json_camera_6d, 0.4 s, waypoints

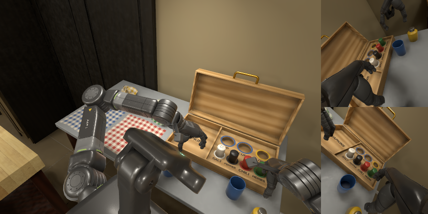R 354 251 606, 1 79 62, 44 -56 70, 74, tips 15 2 124, 23 91 126, 7 91 126, -10 41 66, -22 40 59. L 126 164 746, 3 79 62, -98 15 -15, 74, tips 15 -2 125, 24 -91 125, 6 -92 125, -10 -40 66, -21 -40 59. Base. Camera 724, -1 -79 -62
{"right": {"position": [0.354, 0.251, 0.606], "rotation": [-0.897, -0.264, 0.354, 0.441, -0.558, 0.703], "gripper": 0.074, "thumb": [0.015, 0.002, 0.124], "index": [0.023, 0.091, 0.126], "middle": [0.007, 0.091, 0.126], "ring": [-0.010, 0.041, 0.066], "little": [-0.022, 0.040, 0.059]}, "left": {"position": [0.126, 0.164, 0.746], "rotation": [0.215, 0.598, -0.772, -0.976, 0.153, -0.154], "gripper": 0.074, "thumb": [0.015, -0.002, 0.125], "index": [0.024, -0.091, 0.125], "middle": [0.006, -0.092, 0.125], "ring": [-0.010, -0.040, 0.066], "little": [-0.021, -0.040, 0.059]}, "base": [0.000, 0.000, 0.000]}

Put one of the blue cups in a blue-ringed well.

{"right": {"position": [0.354, 0.251, 0.606], "rotation": [-0.898, -0.261, 0.354, 0.440, -0.556, 0.705], "gripper": 0.074, "thumb": [0.015, 0.002, 0.124], "index": [0.023, 0.091, 0.126], "middle": [0.007, 0.091, 0.126], "ring": [-0.010, 0.041, 0.066], "little": [-0.021, 0.040, 0.059]}, "left": {"position": [0.044, 0.189, 0.734], "rotation": [0.021, 0.616, -0.787, -1.000, 0.024, -0.007], "gripper": 0.074, "thumb": [0.015, -0.002, 0.125], "index": [0.024, -0.091, 0.125], "middle": [0.006, -0.091, 0.125], "ring": [-0.010, -0.040, 0.066], "little": [-0.021, -0.039, 0.059]}, "base": [0.000, 0.000, 0.000]}
